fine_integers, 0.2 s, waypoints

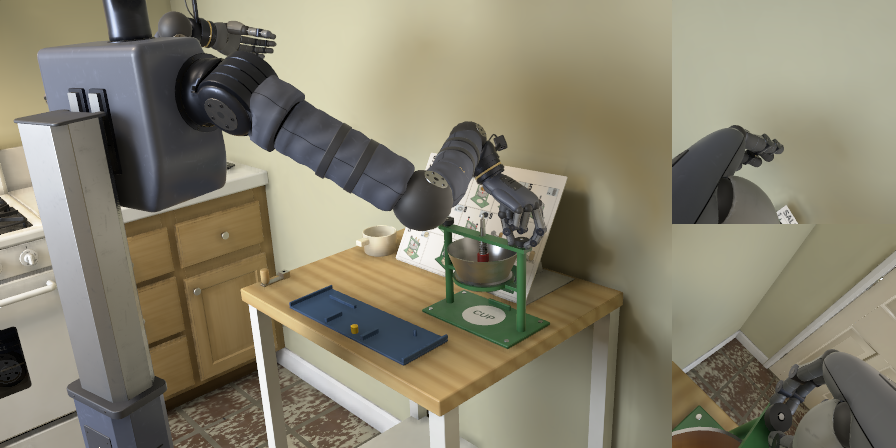R 494 -513 207, 0 0 -100, -6 -100 0, 19, tips 11 31 123, 25 64 125, 7 65 124, -9 41 57, -21 41 52. L 516 114 610, 59 -79 -19, -77 -62 16, 96, tips 15 12 123, 21 -106 124, 4 -106 125, -13 -107 122, -28 -104 102. Base. Camera -670 -989 693, 74 59 -33, 60 -79 -8
49389,-51290,20722,31360,-865,-17,1853,1093,3057,12334,2461,6366,12511,666,6454,12449,-943,4059,5704,-2123,4052,5162,51599,11437,61029,18694,-7537,14250,9600,1503,1201,12308,2112,-10566,12423,398,-10620,12530,-1256,-10691,12154,-2816,-10437,10222,0,0,0

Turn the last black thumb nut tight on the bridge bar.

49412,-51312,20738,31368,-592,-19,365,1493,3557,12234,2361,6066,12411,666,6154,12349,-952,4079,5687,-2126,4156,5089,51598,11573,61059,18690,-7530,14250,9600,1502,1195,12310,2112,-10563,12425,398,-10616,12531,-1257,-10692,12153,-2816,-10435,10223,-6,-2,-6
